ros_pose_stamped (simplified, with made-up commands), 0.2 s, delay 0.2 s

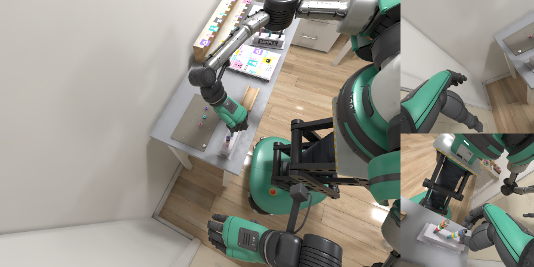R 404 32 964, -1 2 -100, -94 34 1, 17, tips 15 31 124, 23 62 125, 7 63 125, -10 40 66, -21 39 59. L 356 347 1017, 0 0 -100, -100 0 0, 96, tips 15 12 123, 21 -106 124, 4 -106 125, -13 -107 122, -28 -104 102. Base. Camera 405 320 1537, 17 -36 -92, -97 -22 -10
right_pose: {position: {x: 0.4043, y: 0.0324, z: 0.9635}, orientation: {x: -0.574, y: 0.819, z: 0.008, w: 0.003}}
right_gripper: {position: 0.0166}
right_thumb: {thumb_x: 0.0150, thumb_y: 0.0310, thumb_z: 0.1245}
right_index: {index_x: 0.0234, index_y: 0.0624, index_z: 0.1254}
right_middle: {middle_x: 0.0065, middle_y: 0.0628, middle_z: 0.1250}
right_ring: {ring_x: -0.0101, ring_y: 0.0401, ring_z: 0.0659}
right_little: {little_x: -0.0213, little_y: 0.0394, little_z: 0.0593}
left_pose: {position: {x: 0.3559, y: 0.3468, z: 1.0167}, orientation: {x: -0.707, y: 0.707, z: 0.000, w: 0.000}}
left_gripper: {position: 0.0960}
left_thumb: {thumb_x: 0.0150, thumb_y: 0.0120, thumb_z: 0.1231}
left_index: {index_x: 0.0211, index_y: -0.1057, index_z: 0.1242}
left_middle: {middle_x: 0.0040, middle_y: -0.1062, middle_z: 0.1253}
left_ring: {ring_x: -0.0126, ring_y: -0.1069, ring_z: 0.1215}
left_little: {little_x: -0.0282, little_y: -0.1044, little_z: 0.1022}
base: {forward: 0.0000, left: 0.0000, turn_left: 0.000}

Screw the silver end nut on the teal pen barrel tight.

right_pose: {position: {x: 0.4049, y: 0.0334, z: 0.9629}, orientation: {x: -0.827, y: 0.562, z: 0.001, w: 0.003}}
right_gripper: {position: 0.0011}
right_thumb: {thumb_x: 0.0151, thumb_y: 0.0378, thumb_z: 0.1245}
right_index: {index_x: 0.0235, index_y: 0.0536, index_z: 0.1255}
right_middle: {middle_x: 0.0066, middle_y: 0.0539, middle_z: 0.1251}
right_ring: {ring_x: -0.0104, ring_y: 0.0403, ring_z: 0.0651}
right_little: {little_x: -0.0210, little_y: 0.0394, little_z: 0.0595}
left_pose: {position: {x: 0.3555, y: 0.3470, z: 1.0167}, orientation: {x: -0.707, y: 0.707, z: 0.000, w: 0.000}}
